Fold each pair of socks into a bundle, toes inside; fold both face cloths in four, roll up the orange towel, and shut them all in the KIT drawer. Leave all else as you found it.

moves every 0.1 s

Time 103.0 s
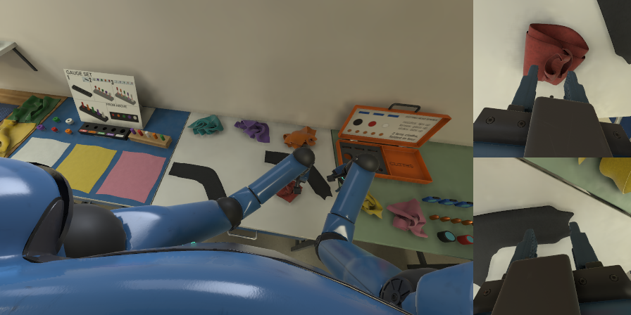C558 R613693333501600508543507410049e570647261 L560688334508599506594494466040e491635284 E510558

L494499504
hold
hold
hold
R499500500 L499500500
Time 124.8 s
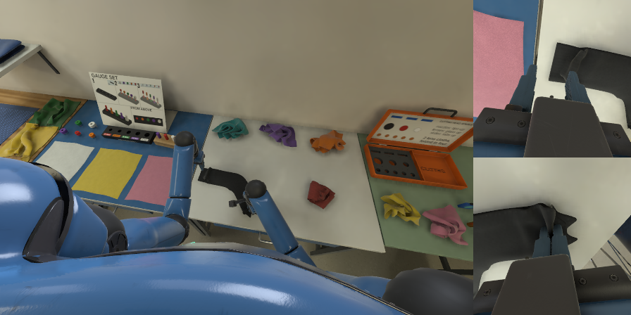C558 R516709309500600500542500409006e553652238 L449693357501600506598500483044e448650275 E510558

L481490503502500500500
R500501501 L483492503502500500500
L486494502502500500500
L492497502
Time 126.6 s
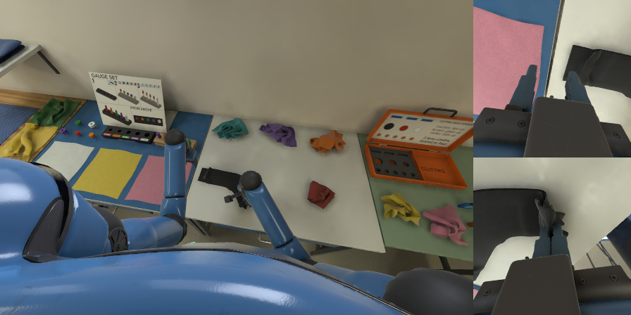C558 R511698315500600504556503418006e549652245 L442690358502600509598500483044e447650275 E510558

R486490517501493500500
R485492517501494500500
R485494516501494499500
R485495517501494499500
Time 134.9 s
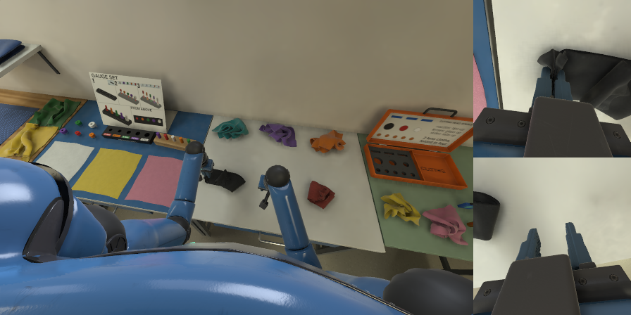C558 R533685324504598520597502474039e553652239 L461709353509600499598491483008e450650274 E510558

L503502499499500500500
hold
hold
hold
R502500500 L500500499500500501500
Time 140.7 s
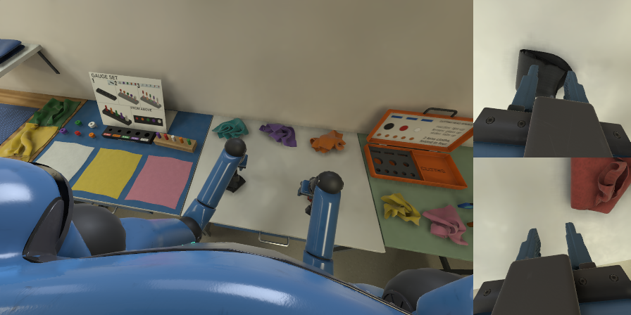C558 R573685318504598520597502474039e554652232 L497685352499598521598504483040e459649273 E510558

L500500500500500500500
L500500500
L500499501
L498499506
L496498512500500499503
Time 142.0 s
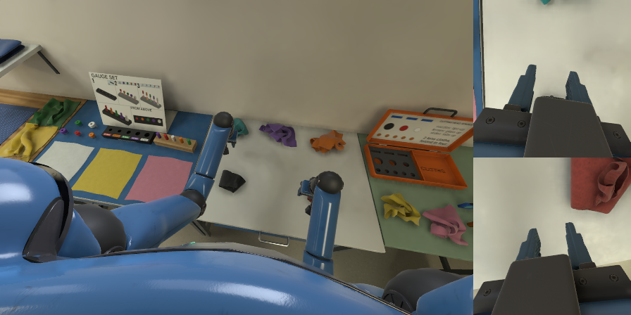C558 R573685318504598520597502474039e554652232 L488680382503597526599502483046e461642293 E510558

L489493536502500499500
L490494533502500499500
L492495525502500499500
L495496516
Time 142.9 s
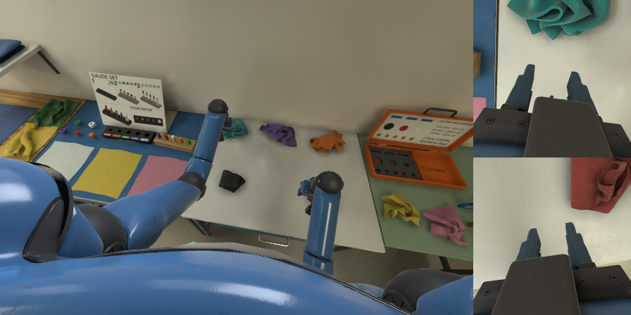C558 R573685318504598520597502474039e554652232 L483677398504596529599500483050e461635305 E510558

R500501502
R501502504499500500497
R502503508498500501500
R503505511497501501500
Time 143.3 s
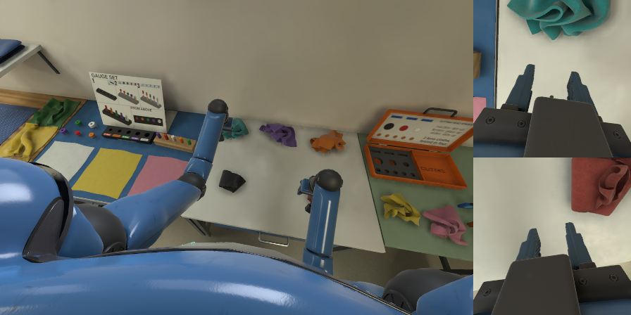C558 R573686320503598519597502474039e554652235 L483677398504596529599500483050e461635305 E510558

R505508515497501501500
R505511517496501501500
R506514517495502501487
R506516517494502501481
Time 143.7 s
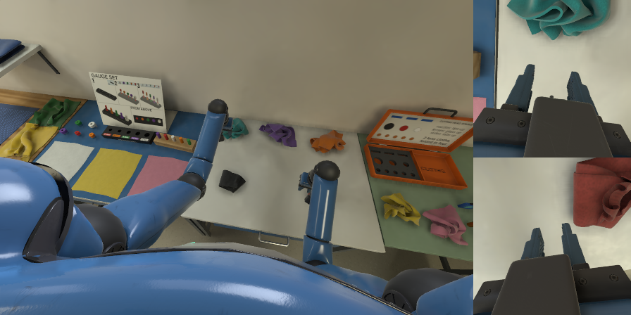C558 R575690326502599513596502472029e557652245 L483677398504596529599500483050e461635305 E510558

R506517515494502501500
R505518511495502501494
R505519507495502501500
R505519504495502501495
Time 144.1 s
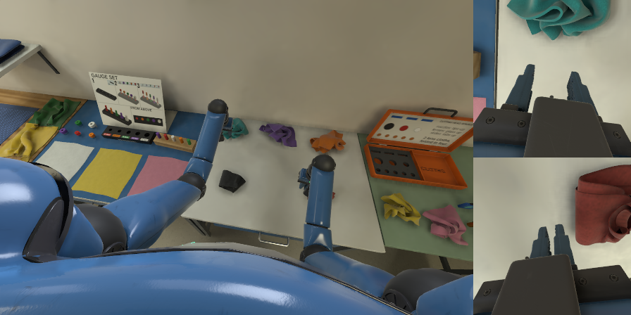C558 R578699333500600503595501469011e559650254 L483677398504596529599500483050e461635305 E510558

R504522501
R504524499499501500495
R509517496
R514507495500500500500
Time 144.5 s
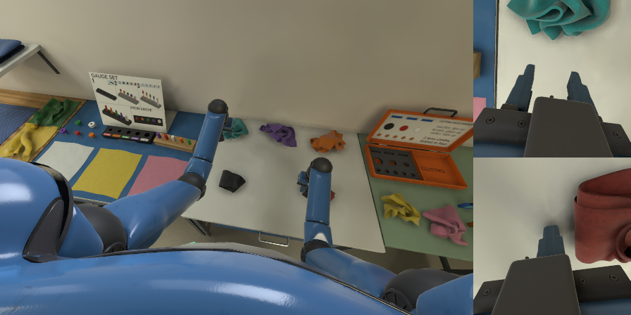C558 R581709332500600500594500467000e560650255 L483677398504596529599500483050e461635305 E510558

R519502493
R524501491
R525500491
R524500492
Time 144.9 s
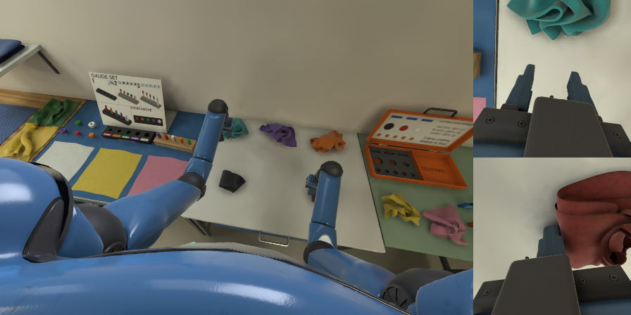C558 R591709329500600500595500467000e562650255 L483677398505596529599500483050e461635305 E510558

R523500493
R523499493
R523499492
R523500492
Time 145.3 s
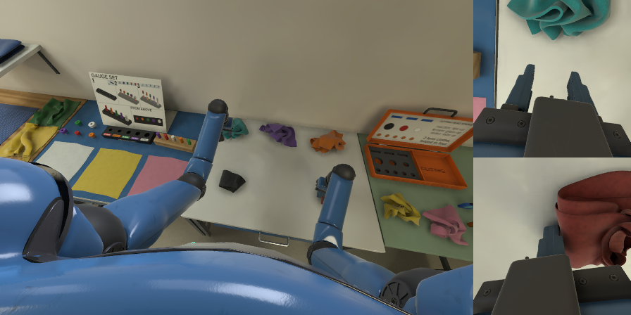C558 R601709326500600500595500468000e564650255 L483677398505596529599500483050e461635305 E510558

R523500492
R523499493
R521499493
R518500494
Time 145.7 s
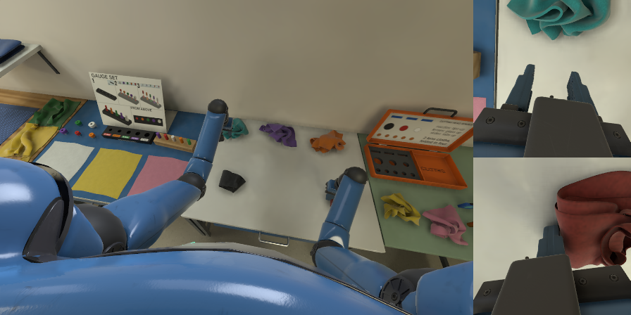C558 R611709323500600500595500467000e568649256 L483677398505596529599500483050e461635305 E510558

R515500495
R512499496
R508499497
R505500498
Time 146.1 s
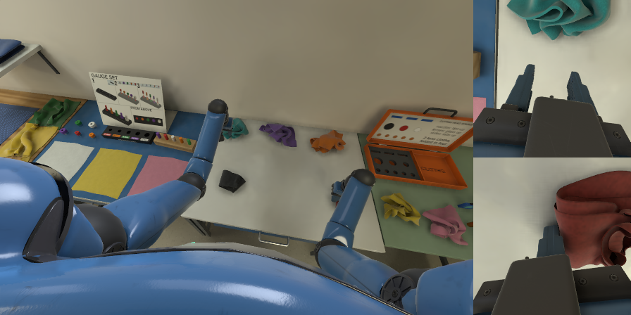C558 R616709321500600500595500468000e570648256 L483677398504596529599500483050e461635305 E510558

hold
hold
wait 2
R498498500
R497496501
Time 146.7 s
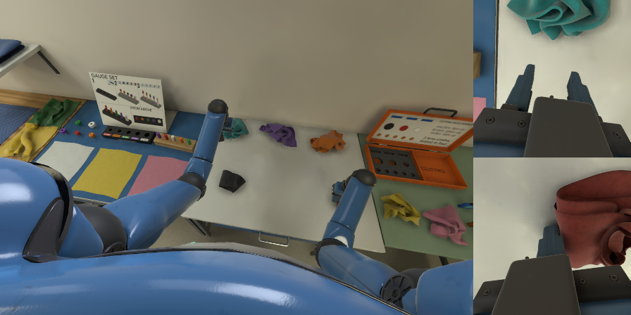C558 R617709321500600500595500467000e570648256 L483677398504596529599500483050e461635305 E510558

R497493501
R498490500
R503487498
R508485497
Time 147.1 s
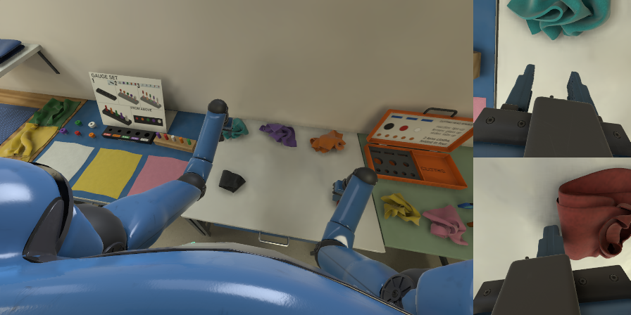C558 R616706321500600500595500468000e569648256 L483677398504596529599500483050e461635305 E510558

R513490496500502500500
R515497495500505500500
R517500494500507500500
R519500493500507500500
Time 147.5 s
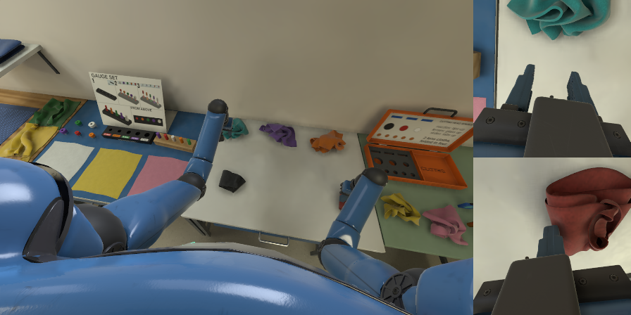C558 R622703319500600500593500463000e572648257 L483677398504596529599500483050e461635305 E510558

R520501493500505500500
R521501492500504500500
R522500492500504500500
R522500492500504500500
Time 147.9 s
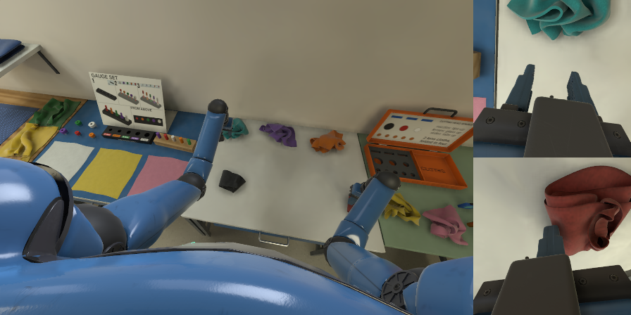C558 R631703316499600500589501455000e577646258 L483677398505596529599500483050e461635305 E510558

R519500492499503500500
R516499494500503499500
R509498496500502499500
R503495498500502500500
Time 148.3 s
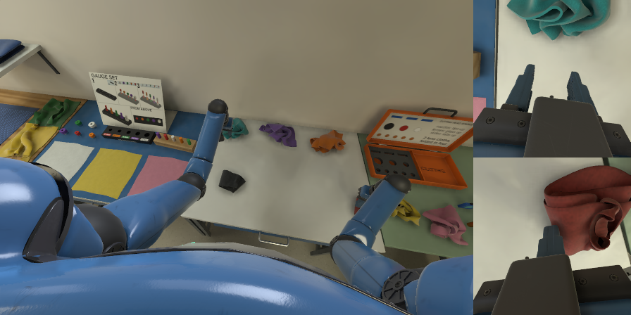C558 R639703313500600500587500451000e580645259 L483677398504596529599500483050e461635305 E510558

R500488500500501500500
R500483500
R500482500
R500484500
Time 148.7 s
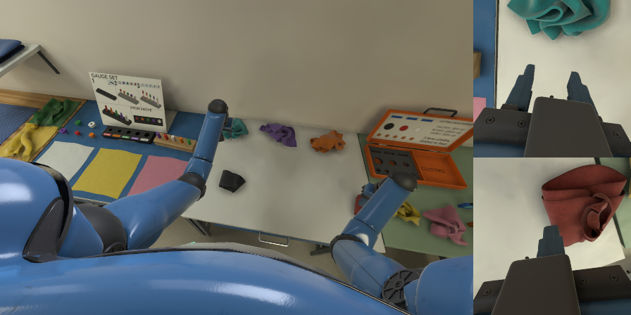C558 R639696312500600500587500450000e580645259 L483677398504596529599500483050e461635305 E510558

R500488500
R500492500
hold
hold
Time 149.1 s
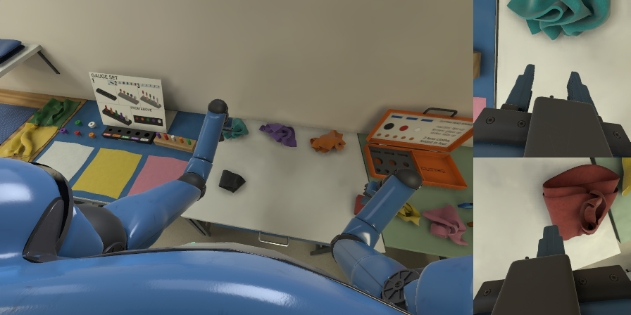C558 R639693313500600500587500450000e581645259 L483677398504596529599500483050e461635305 E510558

hold
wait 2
R497498501501500500500 L499500500
R493495503502499500510 L498499501501499500500
R487491505504498499508 L497498503502497499500
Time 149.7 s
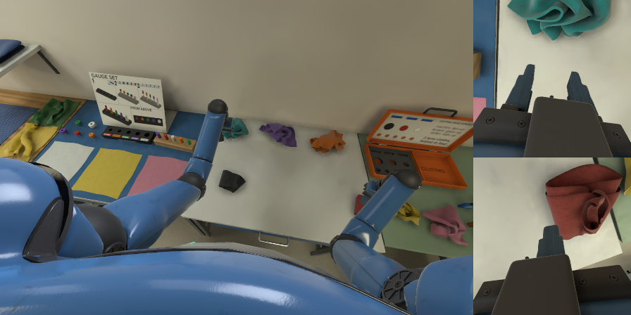C558 R638692313500600501587501451000e580645259 L483677398504596529599501484050e461635305 E510558

R481487507506497499513 L495498504502496499500
R474484510509496500500 L493498505502495500500
R470481512510495500511 L492497506502494500497
R468480514511494499500 L492496507503493500500
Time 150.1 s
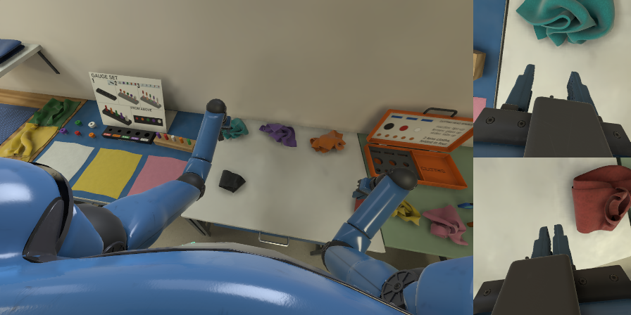C558 R627685318501599514590506456016e573648254 L480676401503595532600500491050e460635305 E510558

R467481515511494499512 L493496508503494500500
R467482514511495499500 L493497508503494500500
R467482514511495499504 L492497508503493500500
R467482515511495499500 L492497507502494499500
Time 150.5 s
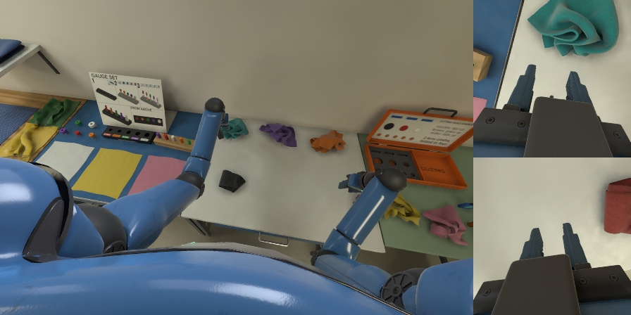C558 R612676324501595530593510465032e565651249 L477675404499593537600500502047e460635306 E510558

R467482515510495499500 L493496507502494499500
R466483515509496499500 L493497508501494499500
R466484516509496499503 L493497508501495499500
R466484516509496498500 L493496508501495498500
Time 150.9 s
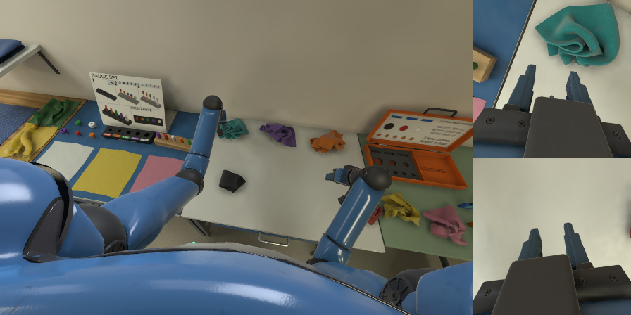C558 R597669331501590544596512473035e560652244 L474674408498592538599498510047e459633308 E510558

R466484516509496498500 L493496508501495498500
R466485516509496499500 L493496509501495499500
R466485516509497498504 L493497508501495499497
R466485516509497498500 L493497508501494499500
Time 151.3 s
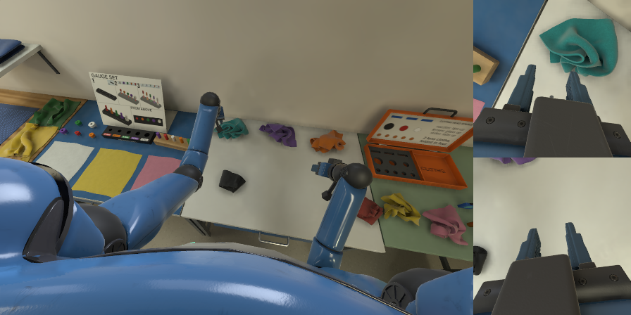C558 R582662338501583555597512480039e556652240 L470672412497592539598496518047e458631311 E510558

R467486516509496499500 L493496508501495499500
R472488514508497499500 L495497507501496499500
R477491511507498499500 L496498506501496499500
R484494508505498499500 L497498505501497499500
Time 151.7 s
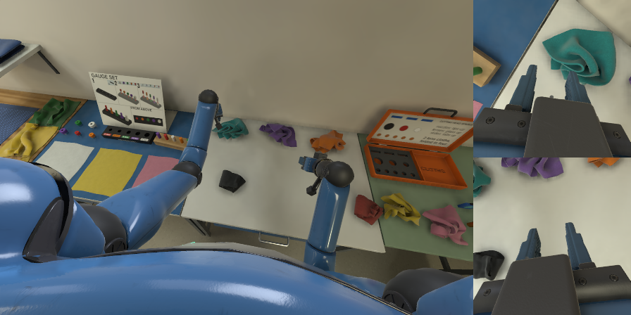C558 R569657344500576565598512486039e555652238 L468671415495591540597494525044e458629313 E510558

R491496505 L498498502
R496498502501499500500 L500499500
hold
hold
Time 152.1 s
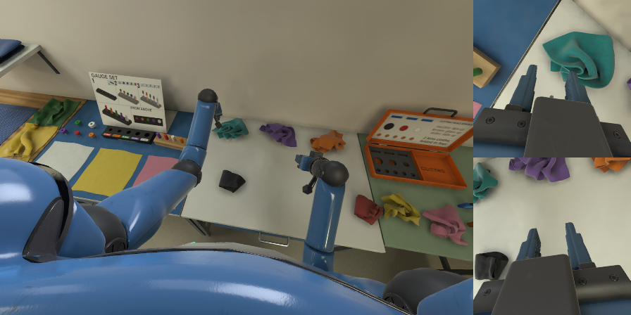C558 R567656346500574567599512487039e555652238 L468671416495591541596493526044e458629313 E510558

hold
R500502500 L500502500
R500508500e500508500 L500507500e500508500
R500515500e500517501 L500515500e500517500
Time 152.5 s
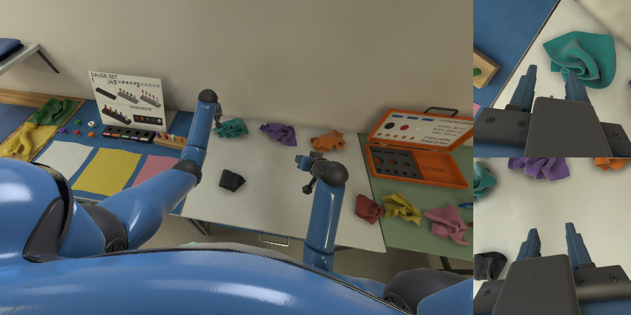C558 R567656346500574567599512487039e555651238 L468671416495591541596493526044e458628314 E510558

R500521500e500521500 L500522500e500522500
R500525500e499521497 L500526500e500522499
R500525500e500521497 L500525500e500521499
R500521500e500520499 L500520500e500520500
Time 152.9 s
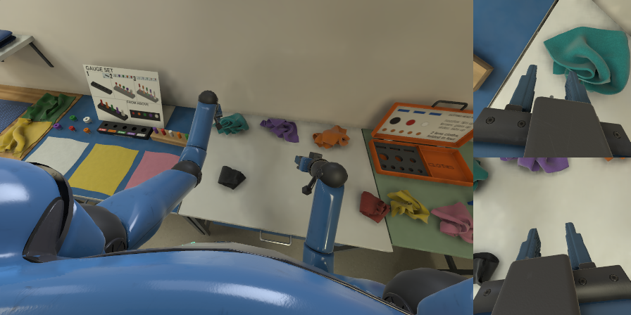C558 R567658346500574567599512487039e555651237 L468673415495591541596493526044e458628313 E510558

R500518499e500520500 L500518500e500520500
R500519499e500520500 L500519500e500521500
R500518500e500520501 L500518500e500521500
R500513500e501520504 L500513500e500520501
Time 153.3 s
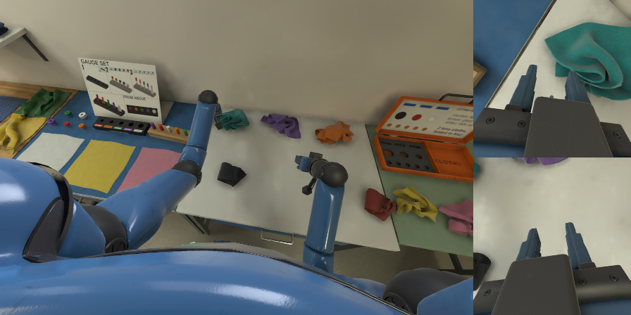C558 R567657345500574567599512487039e555651237 L468672416495591541596493526044e458628313 E510558

R500505500
hold
hold
hold
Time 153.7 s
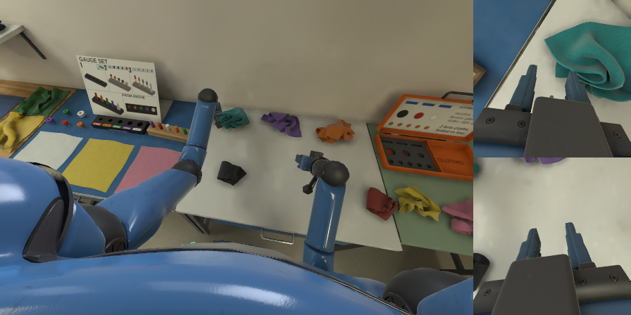C558 R567656346500574567599512487039e555652238 L468670416495591541596493526044e458629314 E510558

hold
L498501503
L496501507
L494502512
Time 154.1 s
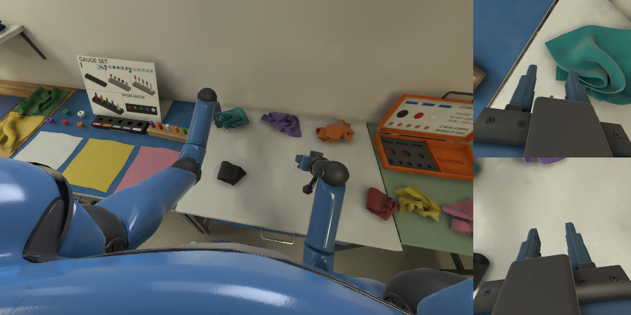C558 R567656346500574567599512487039e555652238 L466671418495591541596493526044e457628315 E510558

L492503515
L492505517
L493506517
L494507515
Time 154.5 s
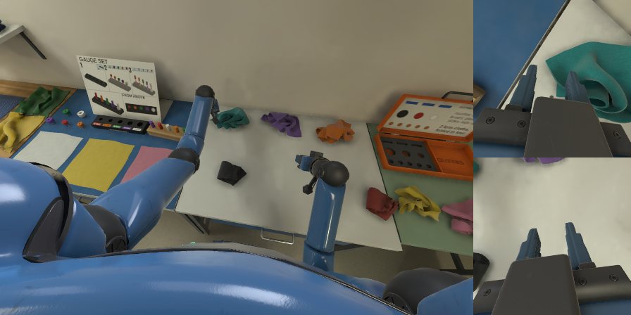C558 R567656346500574567599512487039e555652238 L463673424495591541596493526044e456622321 E510558

L496509513
L498510511
L499510509
L500511507
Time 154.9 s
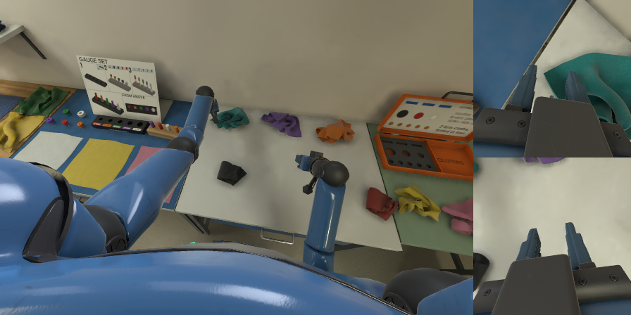C558 R567656346500574567599512487039e555652238 L462678430495591541596493526044e456615327 E510558

L501514506
L503516505
L504515504
L503511502
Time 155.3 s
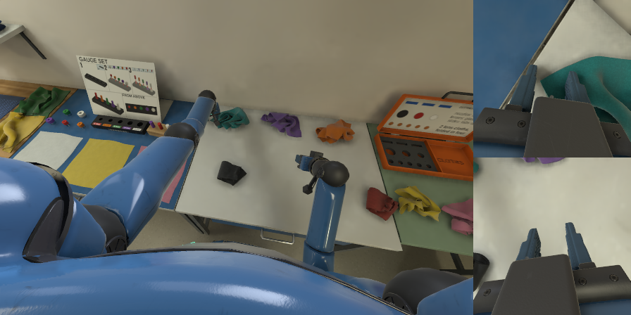C558 R567656345500574567599512487039e555652238 L463685432495591541596493526044e457606333 E510558

L502506500
L501503499
L500503499500500499500
hold
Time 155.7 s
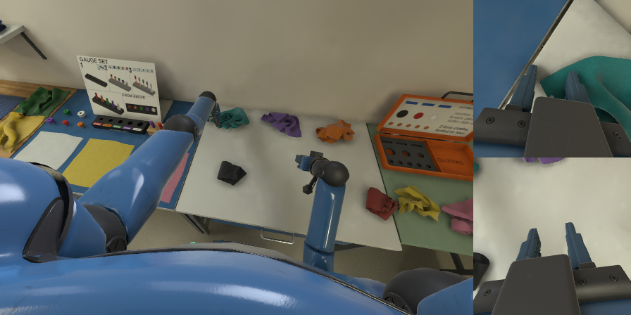C558 R567656346500574567599512487039e555652239 L464686433496591541596493526044e458600336 E510558

hold
L500503499499500500494
hold
hold
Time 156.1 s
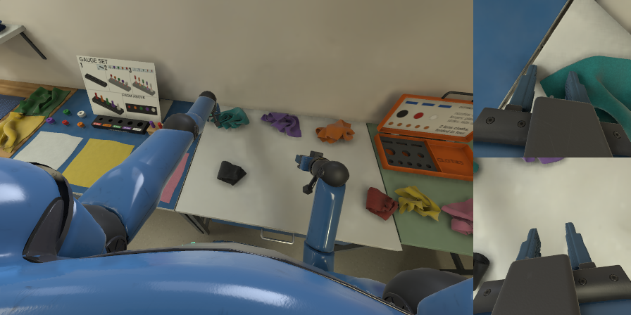C558 R567656346500574567599512487039e555652238 L464686432495591541596493526044e458600336 E510558

hold
hold
hold
L501502499500500500490
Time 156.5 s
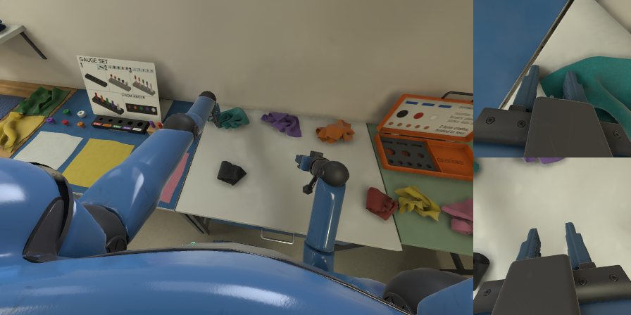C558 R567656346500574567599512487039e555652239 L464686432496591541596493526031e458600336 E510558

L501502499500500500490
hold
hold
hold
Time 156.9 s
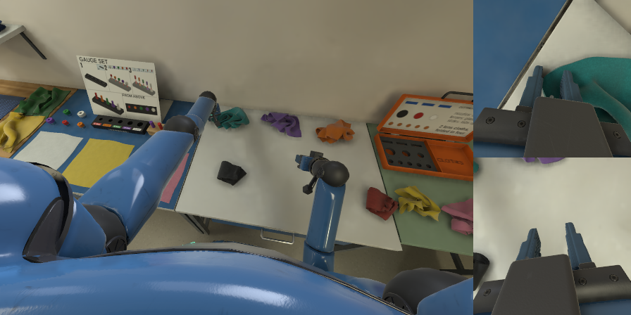C558 R567656346500574567599512487039e555652238 L464686432496591541596493526028e458601335 E510558

L499502499500500500492
hold
hold
hold
